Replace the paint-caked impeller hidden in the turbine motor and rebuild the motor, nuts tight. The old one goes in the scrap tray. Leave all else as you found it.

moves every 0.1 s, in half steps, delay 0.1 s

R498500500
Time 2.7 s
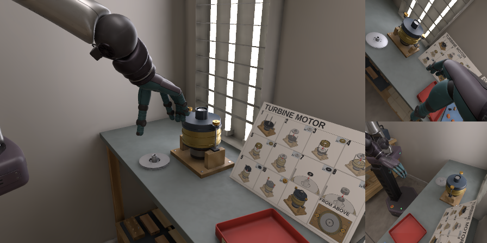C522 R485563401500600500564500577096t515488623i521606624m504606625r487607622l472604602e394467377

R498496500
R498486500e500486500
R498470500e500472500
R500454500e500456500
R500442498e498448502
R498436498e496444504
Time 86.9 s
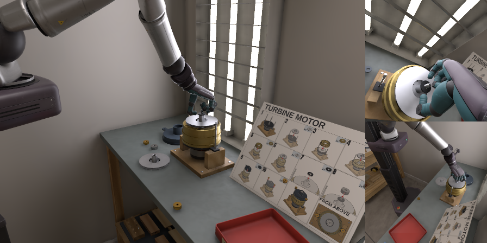C522 R518595499500600501596500529023t516520606i517573607m506544575r490540566l479539560e472481427

Ri500495500
hold
Rt501503500i501495500
Rt501504500i501495500
hold
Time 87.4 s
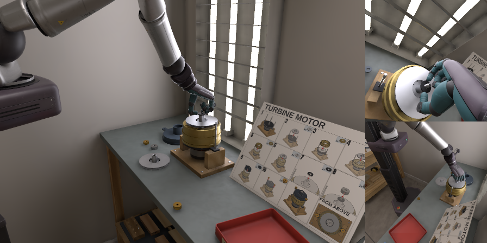C522 R518595499500600501596500529016t517524606i517566608m506544574r490540566l479539560e472481427

Rt501504500i500501500
Rt500499500i500499500
Rt500501499i500496498m500500498r500500499l500500499
Rt500502498m500500497r500500497l501500497
R498492500t500503499i501495498m500500497
R498480500m500500497r500500497
R498458500m500500497r500500497l501500497
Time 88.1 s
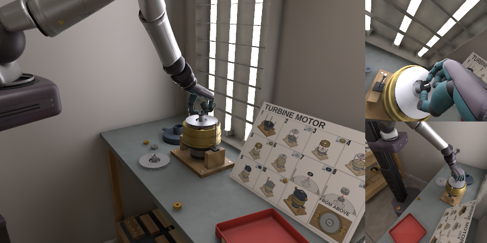C522 R518595499500600501596500529012t518527606i517565608m507544572r490540564l479539557e472481427

R498438498m500500497
R492434486m500500497r500500497
R483446469500502500500m500500497r500501497l500501498
R468478443500504500500e485462462
R455512419500506500500m500500497e493478454
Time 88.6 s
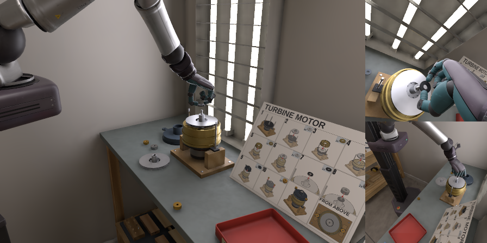C522 R517584497500600501596500529012t518527607i518565608m507544567r490540560l479539554e469473424

R445542402500506500500e504496448
R443562396500506500500r499501499l500501499e512514444
R441572398500506500500e518530443
R443580400500508500500e524548439
R445584404500508500500e528560437
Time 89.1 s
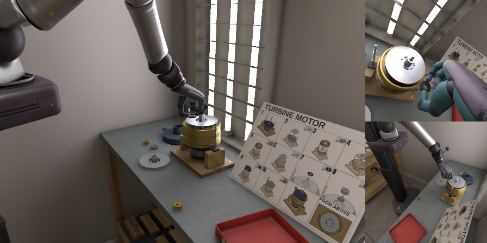C522 R507592478500600501597500525012t518527607i518565608m507544564r490541558l478541552e469472414

R445586406500508500500e528570435
R447590408500506500500e526578435
R447592410500506500500e522586435
R451596412500506500500e518594435
R451598416500508500500
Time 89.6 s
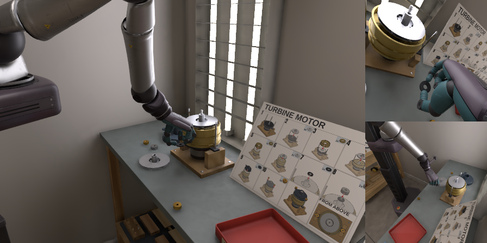C522 R497610459500600500598500520012t518527607i518565608m507544564r490541558l478541552e475486400

R452602420500508500500
R454606425500508500500e504606446
R462606437500506500500e499606452
R471602451500506500500
R481584469
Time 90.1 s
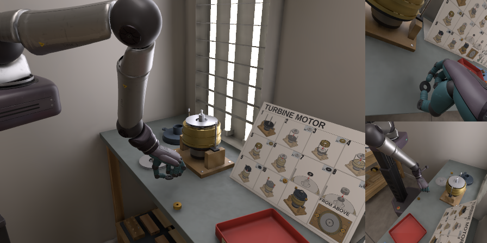C522 R487632442500600501599500515012t518527607i518565608m507544564r490541558l478541552e477508388

R488562484
R494536494
hold
hold
R498502500
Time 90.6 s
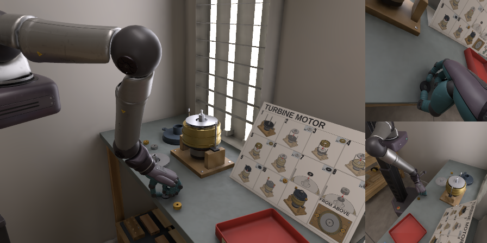C522 R485645439500600501599500513012t518527607i518565608m507544564r490541558l478541552e476520387

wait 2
R498500500t500502499i500497500
R498498500t500501500i500499500
R498486500t500498500i500501500
R498474500t500496500i500504500
R500462500t499493500i499508500m500500501r500500501l500500501
R498458500t498486506i498518508m500499505r500498503l501498503
R498468500t497486509i498515508m500500506
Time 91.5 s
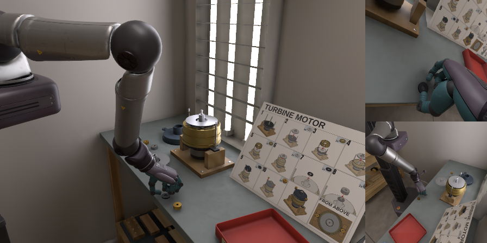C522 R485641439500600500599500513018t518523607i518569608m507544565r490541558l478541552e476517387

Rm500500506r501498503l500499503
Ri499503502m500500505r500500502l500500502
Rt498499501r500500502l500500502
Rt499500500r500500502
Rt501500500m500500501r500500502l500500502
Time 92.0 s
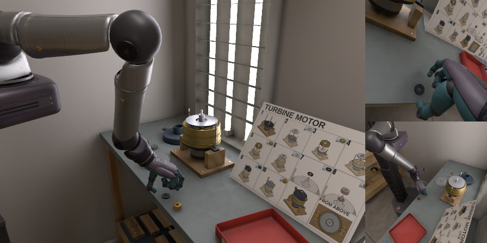C522 R485638439500600500599500513039t515509616i515584616m507543572r490539562l478539556e476513387

Rt501499500i500501501m500500501
Rt502495504i501507505m499501512
Rt501488507i504514508m498515535r500500501
Rt500482507i505518506m499537547
Rt499484504i506513503m501558539r500501501l501500501
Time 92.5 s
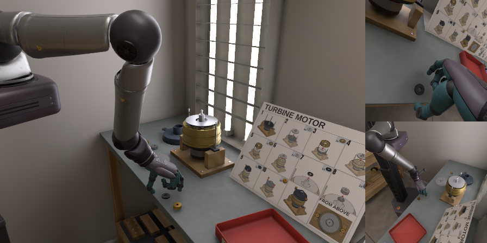C522 R485638439500600500599500513055t516501621i517595623m505548597r490539565l478539558e476513387

Rt501491501i506506500m501544519r500501501
Rt500496499i504502500m501528503
Rm500512499
hold
hold
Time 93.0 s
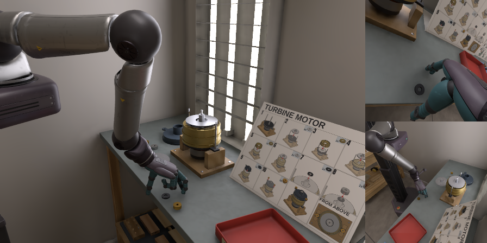C522 R485638439500600500599500513096t515488623i524604625m506604626r490540566l479539559e476513387

R502472506t500512502i500493501m500493500
R506446514502498500500t500518502i500488501m500489500e498450500
R517416533502496500500m500489500e498420512
R526400551500494500500t500511500m500489500e497402530
R534394567500492498500t500511500i500494499m500489500e497394546
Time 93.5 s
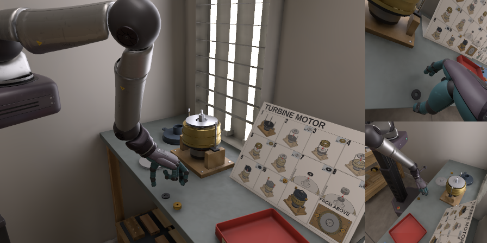C522 R487629442500600501599500514074t515505625i524592626m506595626r490540566l479539559e476506387

R538394577500492500500t500513500i500491500m500488500e490394558
R542398581500494500500t500512500i500490500m500488500e486400562
R543400585500494500500t500510500i500490500m500488500e482404565
R545404589500492500500t500507500i500490500m500488500e478412567
R547408592500492500500t500502500i500489500m500494500e474418569
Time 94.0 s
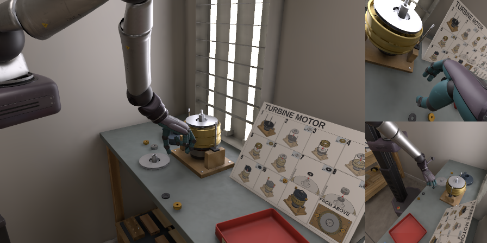C522 R496607458500600501598500519043t515520625i524580626m506576626r490540566l479539559e474485398

R547412594500492500500t500502500i500494500m500496500e472428569
R549414596500494500500t500503499i500498499m500498499e472438569
R551420600500494500500t501512497i500496498m500493498r500500498l500500498
R553426604502494500500t500500499i500498500m501499500r500500501l500499500
R555436606502492500500t500497500r500500501l500500501
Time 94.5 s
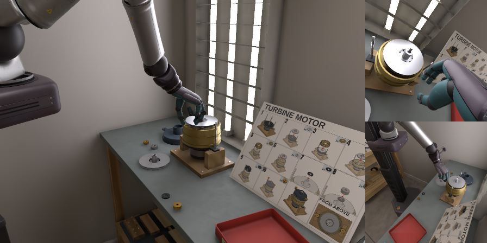C522 R507590478500600500597500524026t516528623i524570625m506568624r490540565l479539559e469470413

R555450606502492498500l500500501e496502560
R549482594500494498500e510528554
R538514575500496500500
R525544545500496500500
R511558522
